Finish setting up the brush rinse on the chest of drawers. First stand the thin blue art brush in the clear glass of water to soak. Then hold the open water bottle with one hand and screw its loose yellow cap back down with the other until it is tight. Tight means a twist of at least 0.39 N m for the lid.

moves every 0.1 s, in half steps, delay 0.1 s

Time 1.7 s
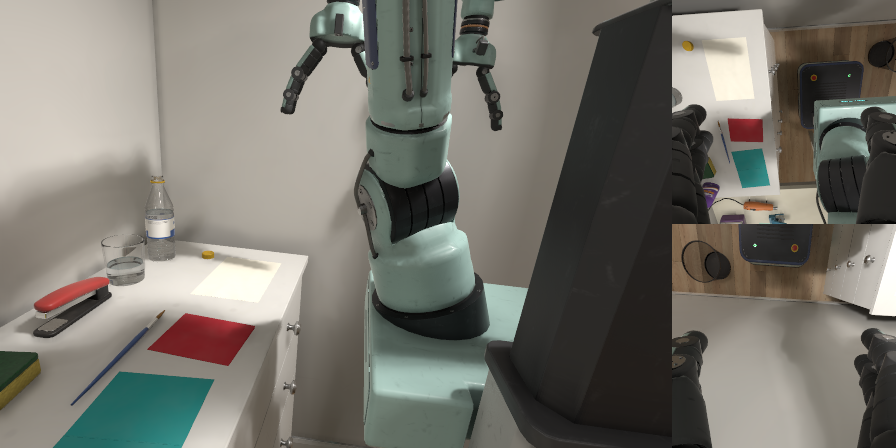C517 R573496467500600500400500508152t500408677i515590678m485590678e636433404 L500497431500600500600500492152t500592677i515409678m485409678e509432342

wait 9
L500502498
L490510492t500496500i500504500m500504500
L480522481t500493500i500508500m500508500
L463542464t500490500i500510500m500510500
L448558451t500489500i500510500m500510500
L438568443t500490500i500510500m500510500
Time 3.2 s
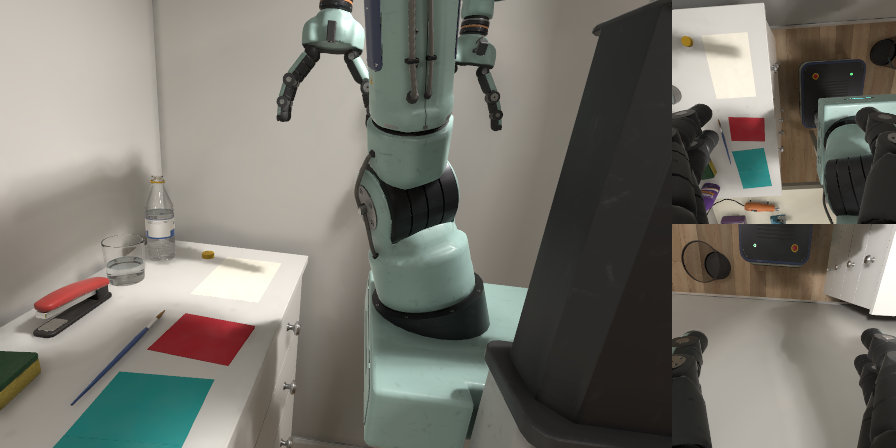C517 R573496467500600500400500508152t500408677i515590678m485590678e636433404 L495502427500600500600500491145t500585677i515417678m485417678e510433339

L436570441t500492500i500511500m500511500
L435572439500498502500t500494500i500511500m500511500
L435572439t500495500i500511500m500511500
L437572439t500494500i500511500m500511500
L435570439t500493500i500511500m500511500
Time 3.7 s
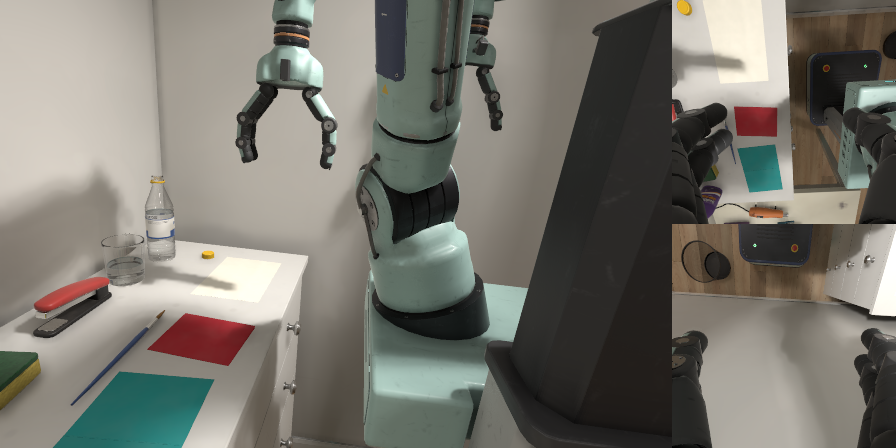C517 R573496467500600500400500508152t500408677i515590678m485590678e636433404 L478521411500600501600500492117t500573677i515433678m485433678e513437330

L436570441t500492500i500511500m500511500
L436572441498498502500t500492500i500511500m500511500
L433572440t500491499i500512498m500512498
L433572440t500491500i500512494m500512494e476498511
L434570442t500491500i500512489m500512489
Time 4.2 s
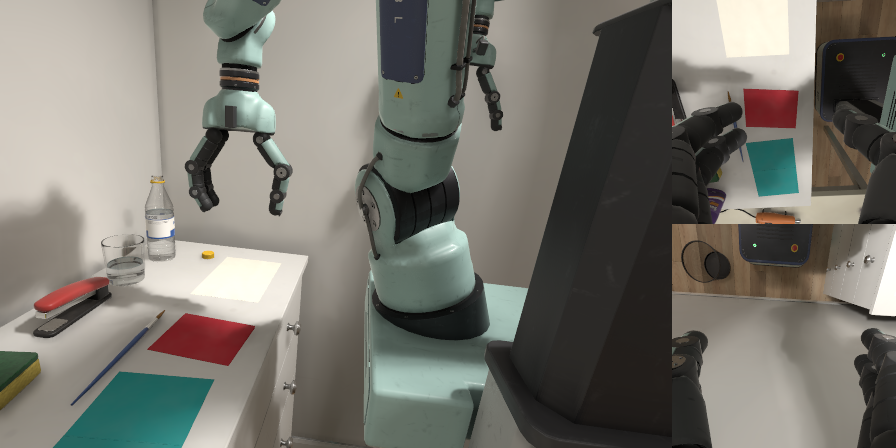C517 R573496467500600500400500508152t500408677i515590678m485590678e636433404 L461541395501600500600499493089t500561677i515449678m485449678e511437331

L434570442t500491500i500511485m500511485
L436570441t500491498i500510487m500510487
L438568443498498502500t500490493i500510492m500510492
L441560448t500489488i500510497m500510497e453498542
L447554455t500489484i500506499m500506499e453502540
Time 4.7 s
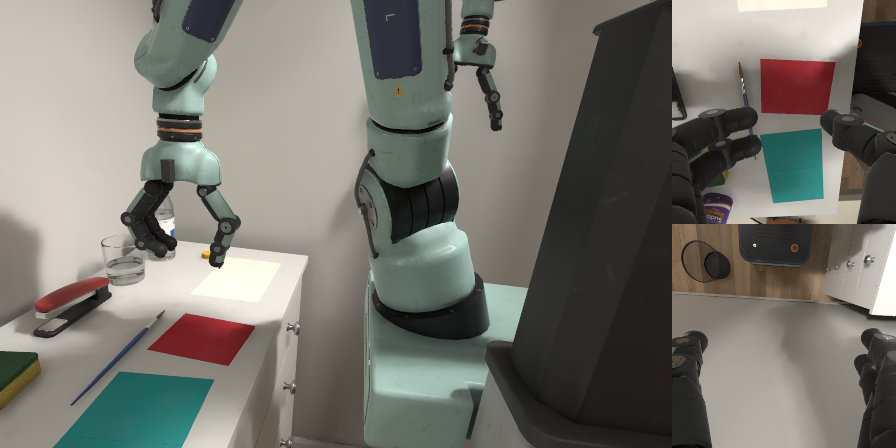C517 R573496467500600500400500508152t500408677i515590678m485590678e636433404 L444560379501600500600499494057t500547675i515468661m485468661e500436337

L451550459t500490488i500505500m500505500
L454546460t500491493i500505500m500505500
L458542463t500492498
L461540467t500493500
L468534472t500494500
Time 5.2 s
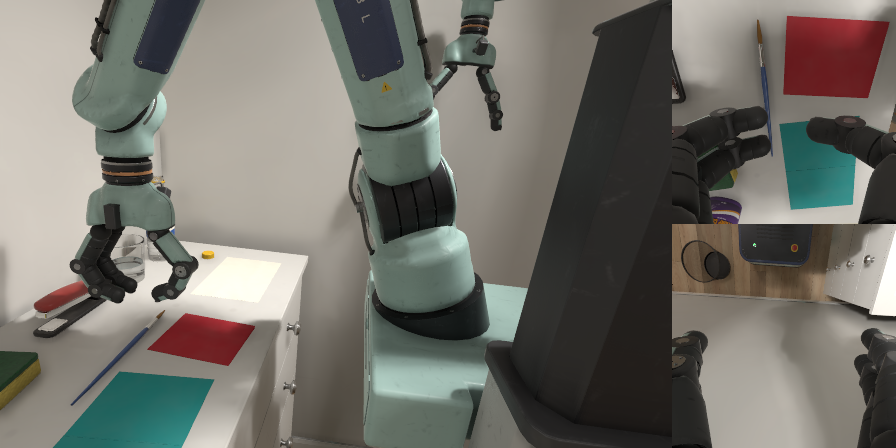C517 R573496467500600500400500508152t500408677i515590678m485590678e636433404 L432574368501600500600499494032t500531658i515477660m485477660e487439344

L475526478t500499500
L485514487t500498499i500502499m500502499
Lt500499500i500500501m500500501
Lt500499500i500501500m500501500
Lt500496499i500502499m500502499
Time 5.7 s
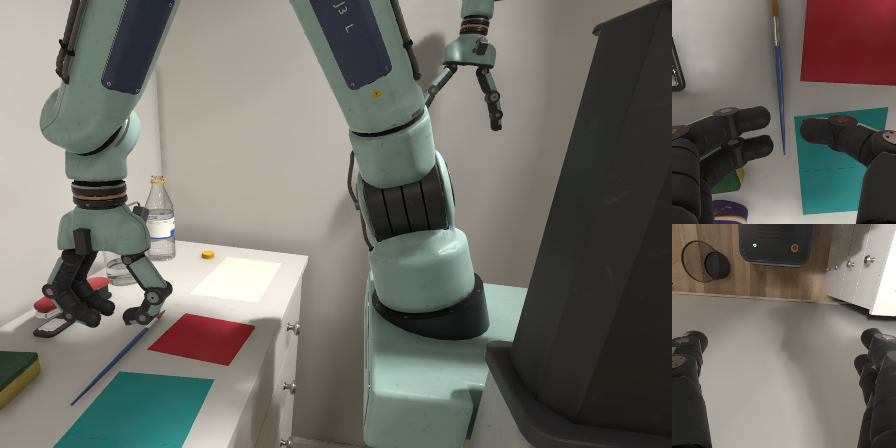C517 R573496467500600500400500508152t500408677i515590678m485590678e636433404 L426580363500600500600500494025t500526658i515479660m485479660e481443341

L500502500t500498500i500499500m500499500
L500516500i500499500m500499500
L498532500
L494548501
L494558499500502500500
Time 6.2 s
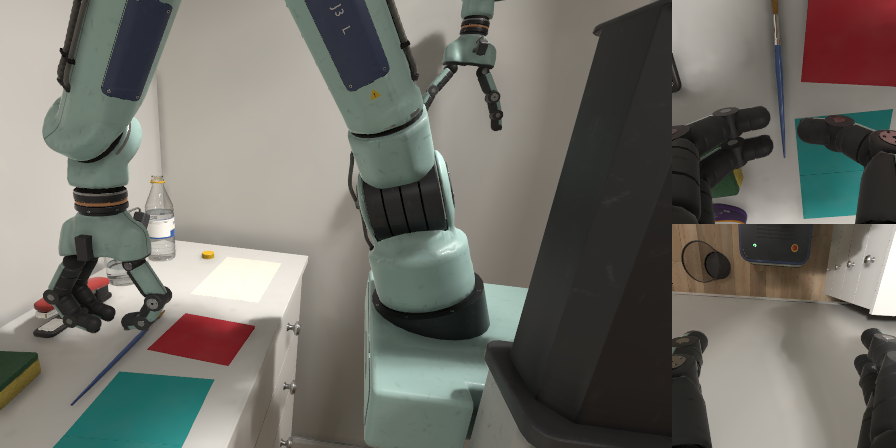C517 R573496467500600500400500508152t500408677i515590678m485590678e636433404 L426583363500600500600500494023t500524658i515478660m485478660e478445341

L496554501
L498542500
L498530500
L500522500
L500514500
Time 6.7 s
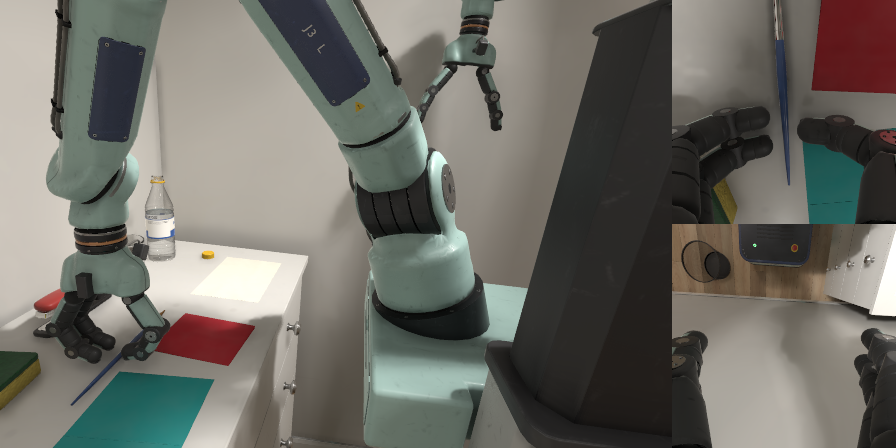C517 R573496467500600500400500508152t500408677i515590678m485590678e636433404 L425596363500600500600500493023t500524658i515478660m485478660e469453339

L502510500
L502506500
hold
Lt500500501i500500501
Lm500500501
Lt500499501i500501501m500501501
L500502500t500496501i500504501m500504501
L500500500
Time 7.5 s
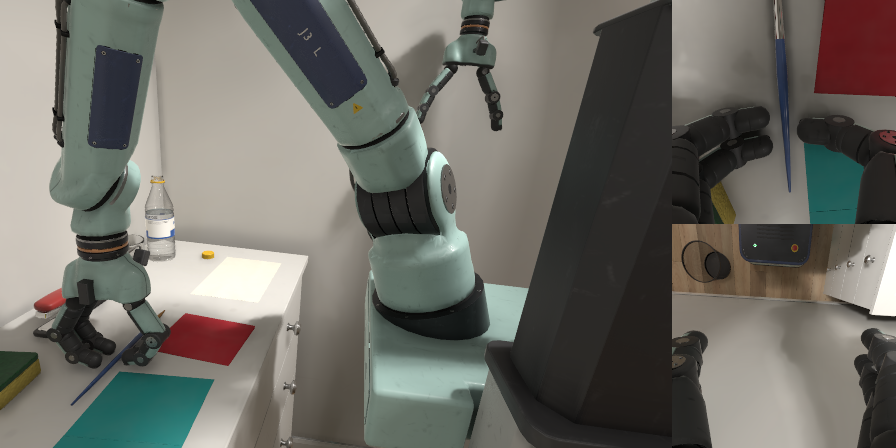C517 R573496467500600500400500508152t500408677i515590678m485590678e636433404 L425598363500600500600500493023t500524658i515478659m485478660e467454339

Lt500496500i500505500m500505500
Lt500496500i500505500m500505500
Li500505500m500505500
Lt500497500i500505500m500505500
Lt500497500i500505500m500505500
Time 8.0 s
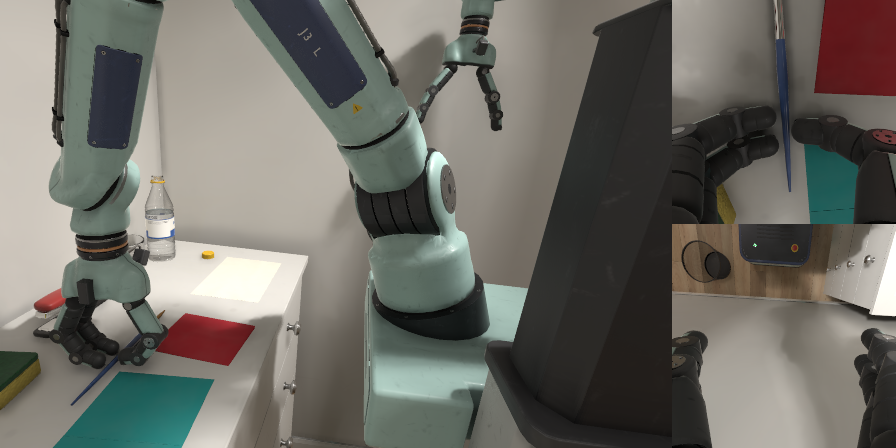C517 R573496467500600500400500508152t500408677i515590678m485590678e636433404 L425597363500600500600500493011t500518658i515485660m485485660e467454339

L500500500t500496500i500505500m500505500
Lt500496500i500505500m500505500
Lt500496500i500505500m500505500
L502498500t500501500i500499500m500500499
Lt500499499i500501499m500501499
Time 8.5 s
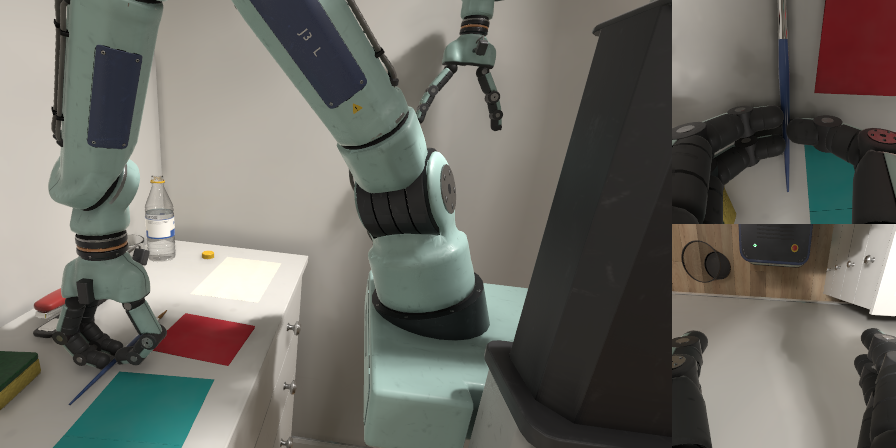C517 R573496467500600500400500508152t500408677i515590678m485590678e636433404 L425597363500600500600500493001t500514659i515491660m485491660e467454339

L500496498t500498498
L500490500t500497498i500503499m500502499
L500482500
L502478500
L500468500
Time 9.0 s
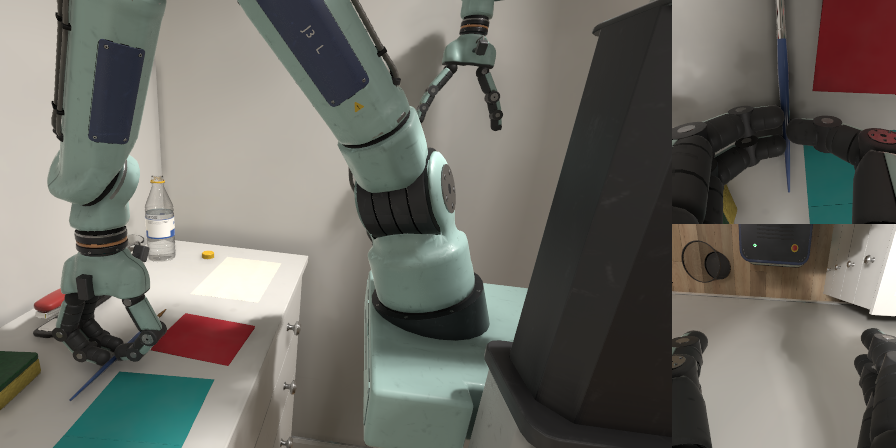C517 R573496467500600500400500508152t500408677i515590678m485590678e636433404 L425595363500600500600500493000t500514658i515491660m485491659e469452339

L500458500
L500450500
L500450500
L500468500
L500488500
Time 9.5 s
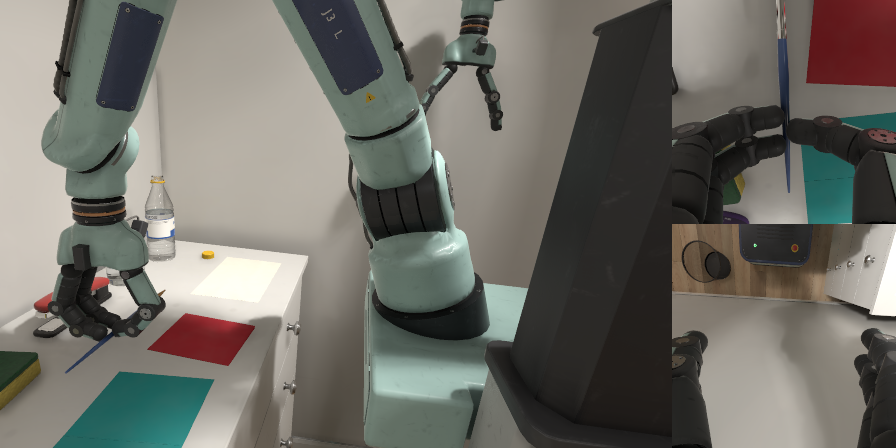C517 R573496467500600500400500508152t500408677i515590678m485590678e636433404 L425584363500600500600500493000t500514658i515491660m485491659e477446341

hold
hold
L498484500497504505500
L494470501492506510500
L494464503488506512500
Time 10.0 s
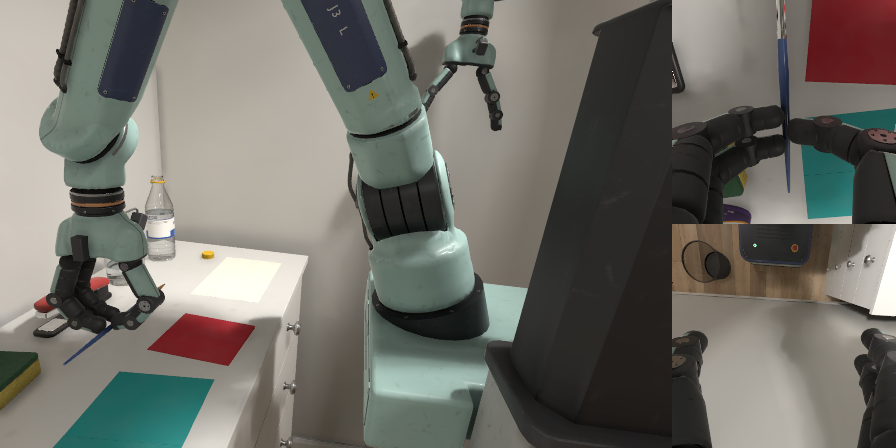C517 R573496467500600500400500508152t500408677i515590678m485590678e636433404 L425581363499600499600501492000t500514658i515491660m485491659e479444343

L497464505488506512500e532468549
L496464503488506512500e533474534
L496466503488506512500e533480522
L497466505488506511500e531484512
L495462507488508512500e531486502
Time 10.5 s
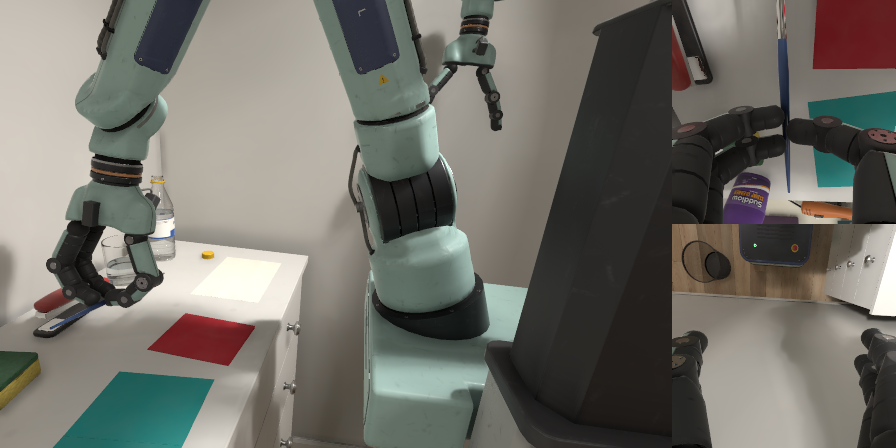C517 R573496467500600500400500508152t500408677i515590678m485590678e636433404 L423572364487598488598512486000t500514658i515491660m485491659e488436354

L494458509487510515500e533488492
L494454511483510518500e531492484
L494452513483508518500e528496478
L482450524478512523500e520494498
L468444543469516530500e504490534
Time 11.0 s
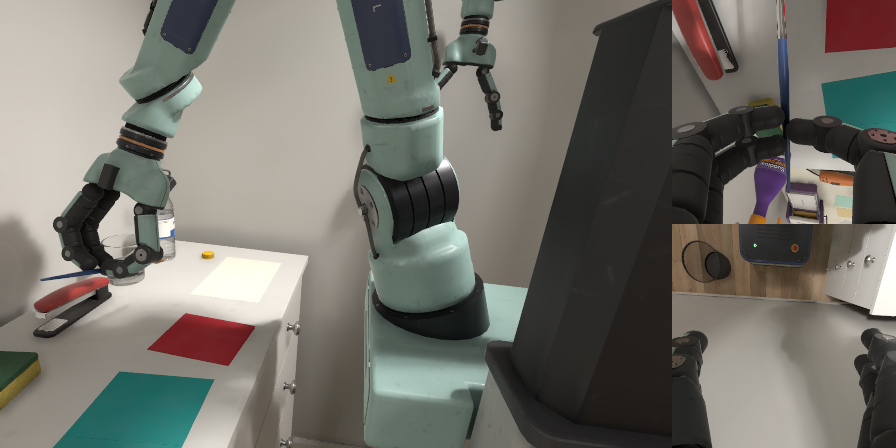C517 R573496467500600500400500508152t500408677i515590678m485590678e636433404 L421560366472593477594523476000t500514658i515491660m485491659e496433351

L456446568464518535500
L447454584463520540500
L446462590461522540500
L449466593461522540500
L453470595461522540500
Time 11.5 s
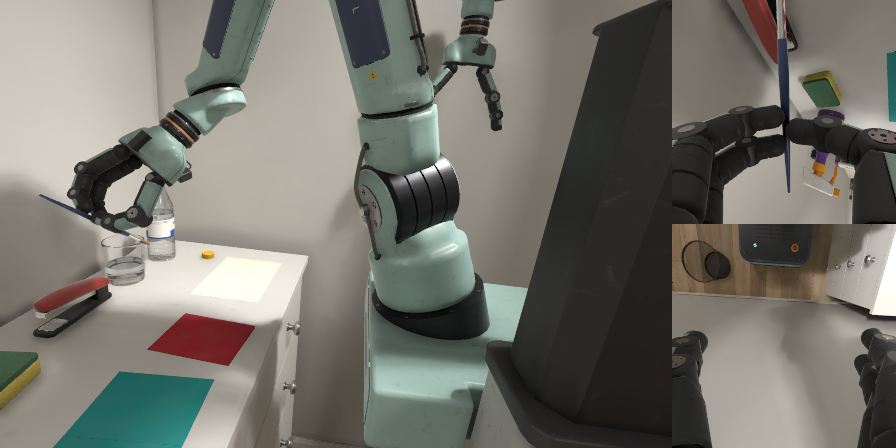C517 R573496467500600500400500508152t500408677i515590678m485590678e636433404 L409546383440569459578539451000t500514658i515491660m485491659e492432369

L459474592463520540500
L464480588464520537500
L468484586466520537500e478546637
L472488579468518533500
L481492561474514525500
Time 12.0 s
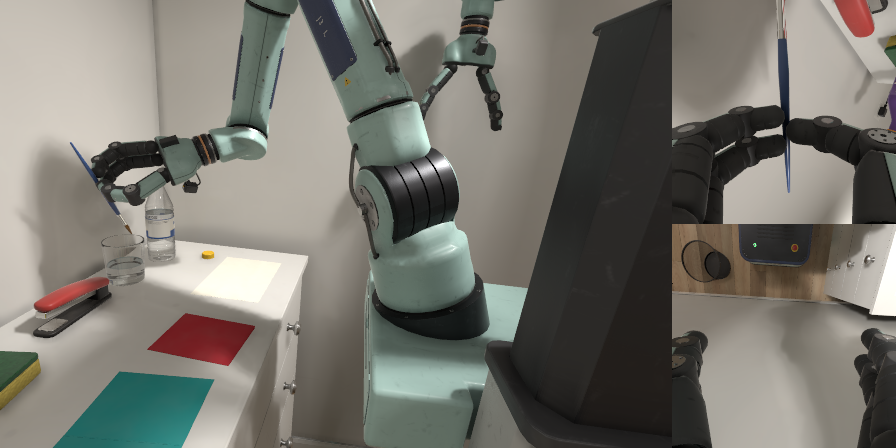C517 R573496467500600500400500508152t500408677i515590678m485590678e636433404 L397538407415530457552542426000t500514658i515491660m485491659e483440402

L489496537485508517500
L495498515494504509500
hold
hold
hold
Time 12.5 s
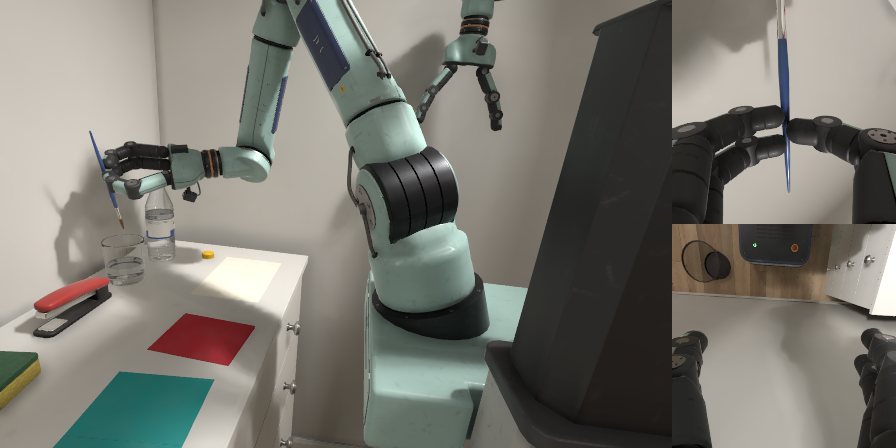C517 R573496467500600500400500508152t500408677i515590678m485590678e636433404 L394537416409513460541538417000t500514658i515491660m485491659e482447417

L500518500
L500540502
L499560506
L500568508
L500572508
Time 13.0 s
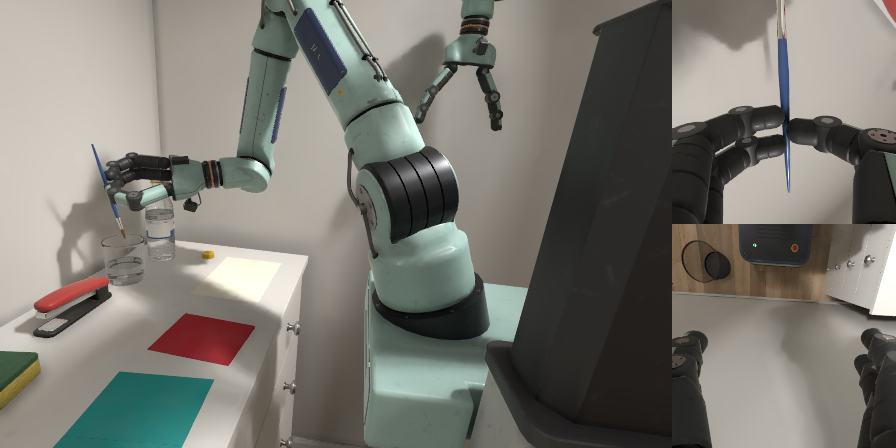C517 R573496467500600500400500508152t500408677i515590678m485590678e636433404 L394544417409512461541538417000t500514658i515491660m485491659e480452424

L499568506
L501554504
L500536500
L502524500
L500516500
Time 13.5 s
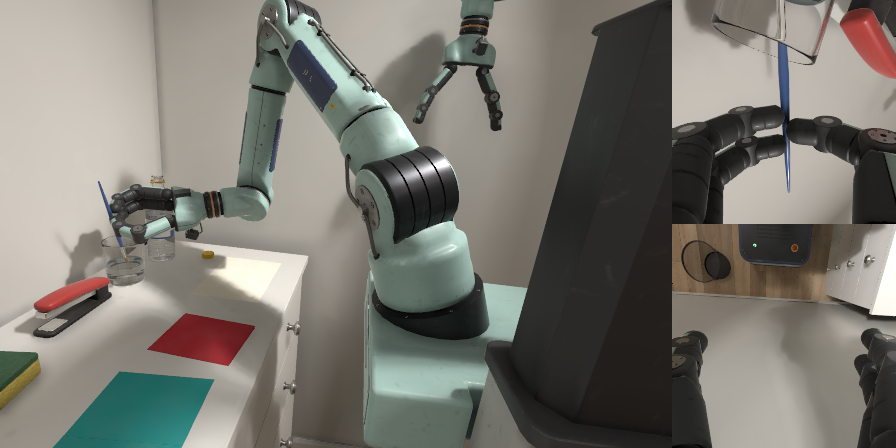C517 R573496467500600500400500508152t500408677i515590678m485590678e636433404 L394560418409512461541538417000t500514658i515491660m485491659e476465435

L500508500
hold
hold
hold
L500500500t500501503i500499502m500499503
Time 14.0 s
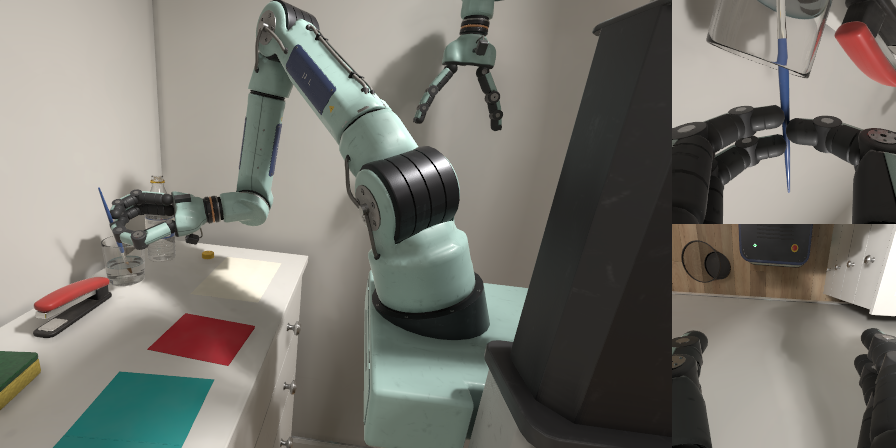C517 R573496467500600500400500508152t500408677i515590678m485590678e636433404 L394562418409513461541538417000t500514658i515491660m485491659e475467437

Lt500514513i500484513m500482515
Lt500546523i500455523m500459524
Lt500564518i500441520m500434518
Lt500562506i500434506m500441507
Li500456496m500461497
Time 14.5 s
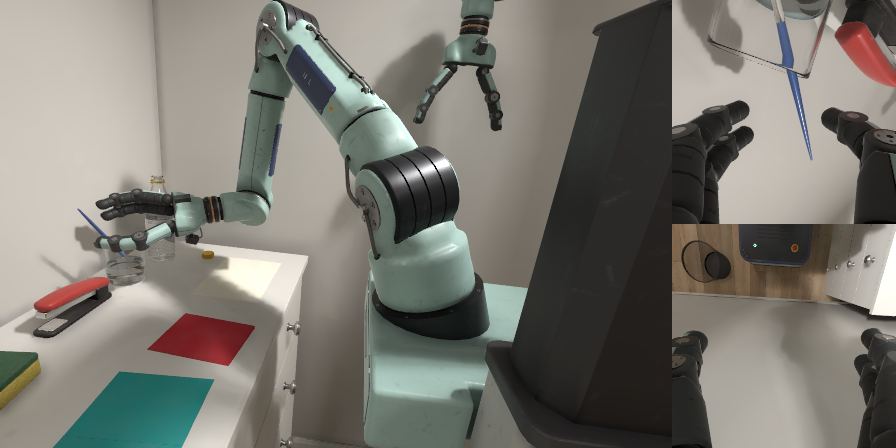C517 R573496467500600500400500508152t500408677i515590678m485590678e636433404 L394562418409513461541538417098t500563682i515444684m485442684e475467437

Lm500479495
Lt500507497i500491497m500488496
hold
L507498503t500499499i500503500m500501499
L515492505t500494500i500508500m500507500
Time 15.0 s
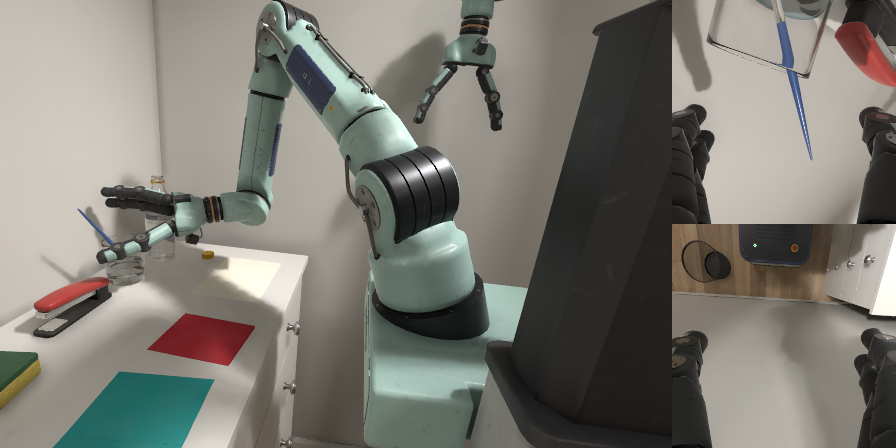C517 R573496467500600500400500508152t500408677i515590678m485590678e636433404 L394562418409513461541538417152t500591677i515409678m485410678e475467437

L529482513t500491500i500510500m500510500
L545470520499500496500t500490499i500510499m500510499
L550456525502502489500t500490499i500510499m500510499
L543444524503504483500t500492500i500510500m500510500
L537438521504504479500t500493500i500511500m500510500
